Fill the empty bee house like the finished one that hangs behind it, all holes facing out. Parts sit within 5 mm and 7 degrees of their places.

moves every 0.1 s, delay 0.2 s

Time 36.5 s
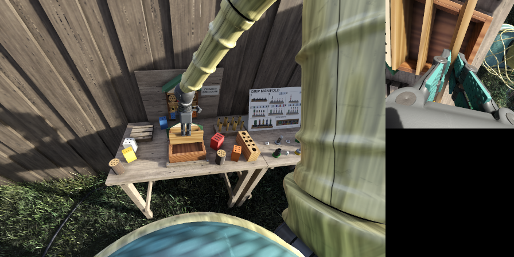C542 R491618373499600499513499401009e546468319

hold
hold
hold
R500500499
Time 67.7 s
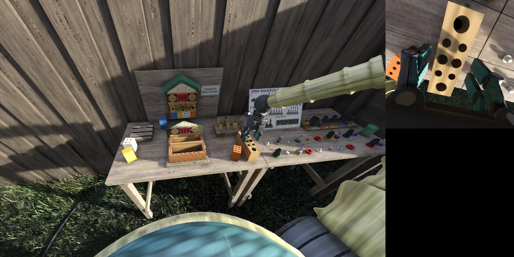C542 R585636379500600500599500515072e643504305

R499503499
hold
R500500500500500500471
R500500500
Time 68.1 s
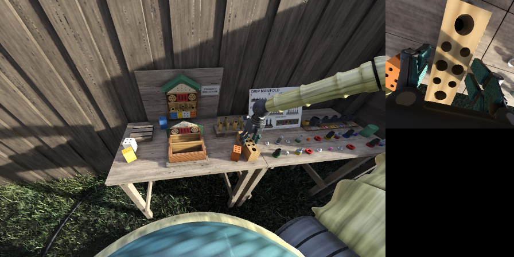C542 R585641379500600500599500515072e642506307

hold
hold
hold
hold
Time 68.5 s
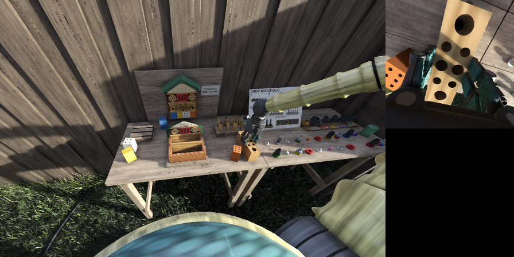C542 R585641379500600500599500515056e642506307

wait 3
R498499500
hold
hold
R500499499
R500497499
R499489499500499500500
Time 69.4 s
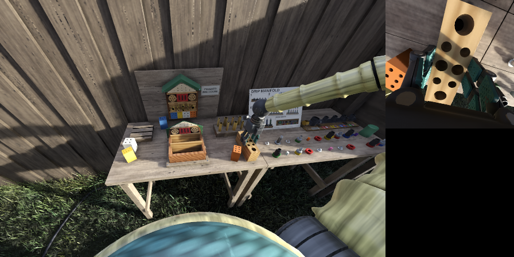C542 R585641379500600500599500515056e642506307

R499479500500498500500e503494489
R499465500500493500500e507492481
R499455500500487499500e509492476
R497452499500483500500
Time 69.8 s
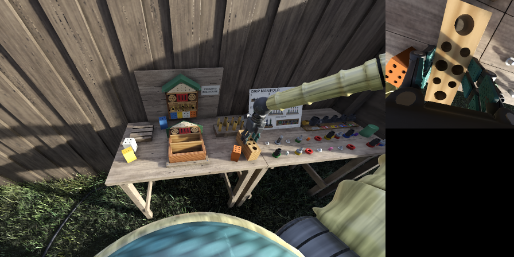C542 R585637379500600500599500516056e643504305

R493456500500482500500
R484463501500482500500e500494492
R475473501500482500500e496496502
R465484501500482500500e489496513
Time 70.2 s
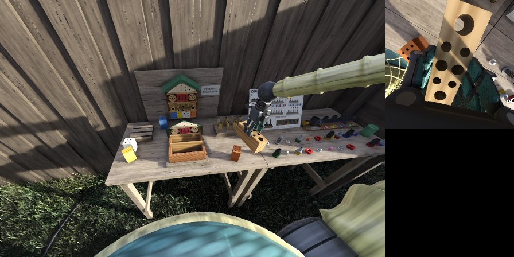C542 R583616379500600500591499541056e646500295

R458491501500482500500e483495521
R453496501500482500500e478494526
R450498501500482501500e475493527
R449499501500482501500e472494529
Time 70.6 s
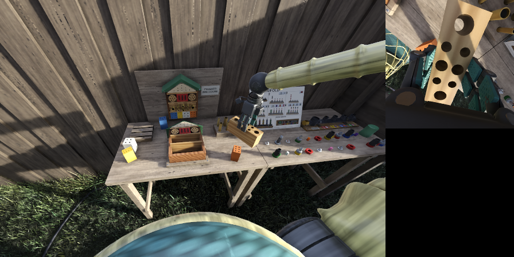C542 R570610379501600500579499562056e641499300

R450499502500482501500e471494528
R450499502500482501500e469495528
R449499501500482501500e468496527
R449499501501482501500e467496526
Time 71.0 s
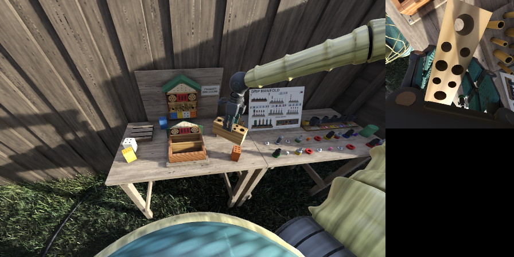C542 R546610380501600500556500583056e625495315

R450499501501483501500e466497525
R450499501500483500500e465498525
R449499502500482500500
R449499502500482501500
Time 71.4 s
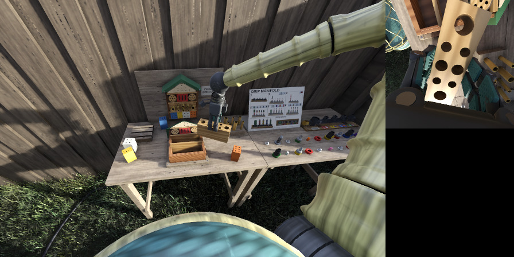C542 R527610381501600500535499594056e614493324

R450499501500482501500
R451500502500482501500e465505521
R453502502500484501500e467507521
R465506502500488501500e474507516
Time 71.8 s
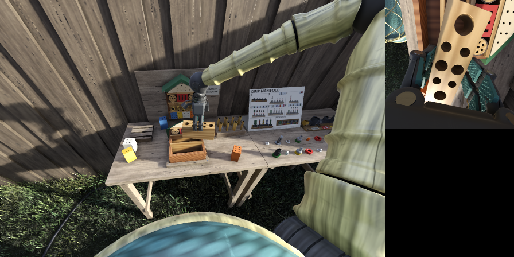C542 R503610382501600500505500600056e593493337

R478508501501492501500e482505511
R490505499e492504506
R498500500500499500500
hold
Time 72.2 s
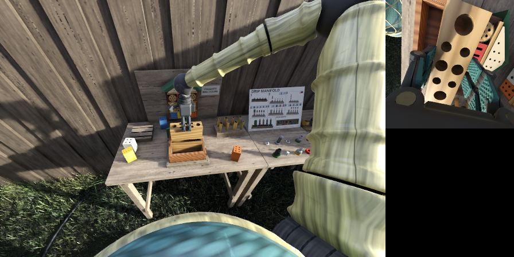C542 R490613382501600500489500599056e586495341

R500499500500500500500
hold
R501500500500500502500
R502502500500500504500
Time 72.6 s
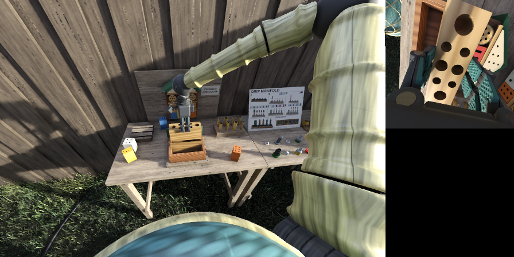C542 R489613382501600500488500599056e585496342

R503504500500500505500
R502504500500500504500
R501504500
R500505499
